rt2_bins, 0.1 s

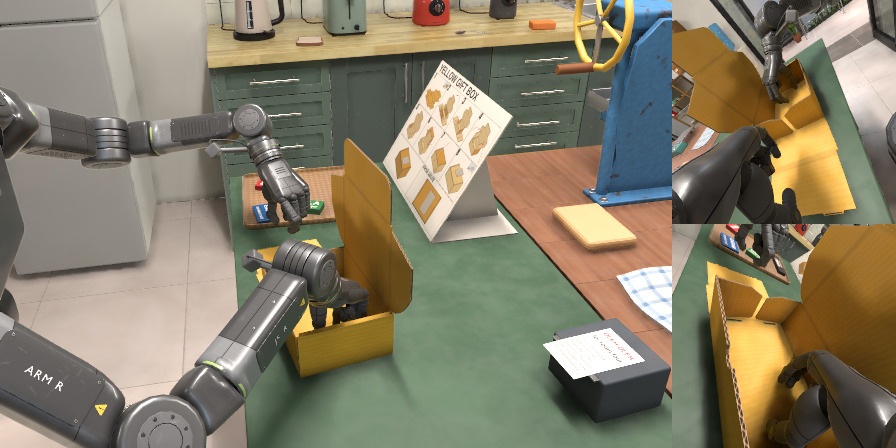R 515 2 17, 0 1 -100, 66 76 1, 49, tips 14 13 124, 24 76 125, 6 77 125, -9 40 63, -22 40 56. L 488 280 63, 3 -10 -99, -34 93 -10, 28, tips 16 -17 106, 16 -77 108, 7 -44 74, -10 -40 66, -21 -39 60. Base. Camera 331 -808 688, 20 85 -49, 97 -25 -3

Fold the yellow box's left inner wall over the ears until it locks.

0 128 128 128 128 128 128 166 128 128 128 128 128 128 128 127 128 128 128 128 128 128 128 128 130 126 128 128 128 180 128 128 128 128 128 128 128 128 128 128 128 128 128 128 128 128 128 128
